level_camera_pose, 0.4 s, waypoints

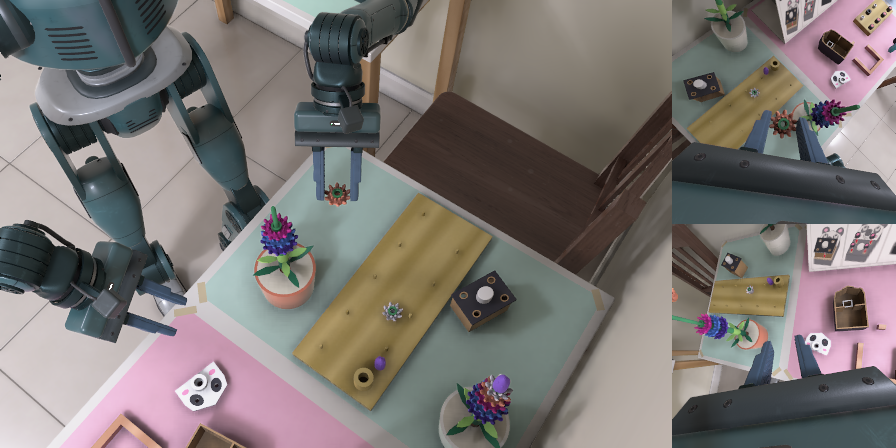R -229 816 319, 61 79 0, -27 21 -94, 30. L -12 799 494, -2 84 -55, -100 0 4, 36. Camera 1041, -2 88 48, 100 2 0
R443704330561579500473521406030 L497700374498584445400500504036

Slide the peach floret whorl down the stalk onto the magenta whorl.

L475688365497583445400500506034
